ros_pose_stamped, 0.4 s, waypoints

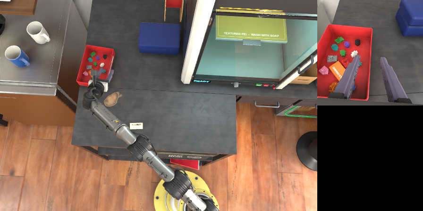R 745 -95 954, 50 -63 -60, -78 -62 0, 42. Camera 196 68 2163, 21 -19 -96, -66 -75 0
pose: {position: {x: 0.7450, y: -0.0953, z: 0.9540}, orientation: {x: 0.804, y: -0.390, z: 0.405, w: 0.193}}
gripper: {position: 0.0417}

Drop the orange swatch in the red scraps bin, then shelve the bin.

pose: {position: {x: 0.7445, y: -0.0958, z: 0.9169}, orientation: {x: 0.805, y: -0.389, z: 0.404, w: 0.194}}
